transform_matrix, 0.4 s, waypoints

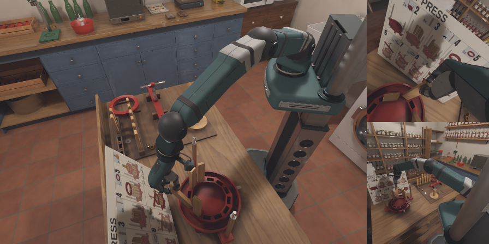R 452 599 169, -38 -5 -92, 80 48 -36, 1, tips 16 34 125, 16 56 126, 7 44 64. Base. Camera 330 876 774, 18 -68 -71, -98 -21 -5
matrix: -0.459 0.803 -0.381 0.452 0.877 0.478 -0.048 0.599 0.144 -0.356 -0.923 0.169; gripper: 0.001; thumb: 0.016 0.034 0.125; index: 0.016 0.056 0.126; middle: 0.007 0.044 0.064
base: 0.000 0.000 0.000

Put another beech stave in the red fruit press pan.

matrix: -0.460 0.802 -0.381 0.452 0.876 0.480 -0.050 0.597 0.143 -0.357 -0.923 0.166; gripper: 0.000; thumb: 0.017 0.043 0.123; index: 0.017 0.049 0.124
